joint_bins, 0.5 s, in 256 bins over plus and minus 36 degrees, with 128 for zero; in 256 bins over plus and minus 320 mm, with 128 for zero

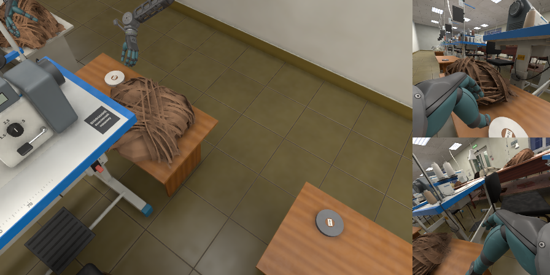R joints 6 12 -9 97 59 -58 13, 531 -75 712, -11 80 -59, 99 13 0, 96, tips 15 -12 123, 21 106 124, 4 106 125, -13 107 122. L joints -25 44 -42 107 125 72 -18, 316 323 534, 66 -6 -75, -33 -92 -22, 44, tips 15 -20 124, 21 -77 125, 4 -81 125, -12 -83 122. Torso joints 216. Base. Camera 1027 1348 1611, -44 -31 -84, -57 82 0

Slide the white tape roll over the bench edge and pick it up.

128 128 128 128 128 128 128 255 128 128 128 128 128 128 128 128 128 128 128 128 179 68 130 72 152 138 95 145 128 128 128 128 128 128 128 128 128 128 128 128 128 128 128 128
